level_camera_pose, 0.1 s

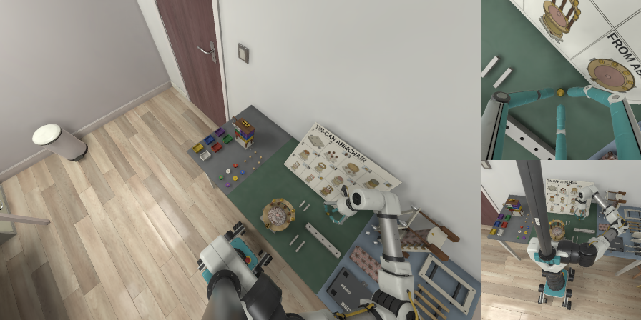R 467 934 158, 0 100 0, 85 0 -53, 26, tips 0 -20 200, 17 10 200, -16 10 200. Base. Camera 1772, -1 89 45, 100 1 0
R617733290500600500585500447026t500500500i500500500m500500500 B500500500

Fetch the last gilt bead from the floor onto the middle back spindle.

R617738290500600500585500447026
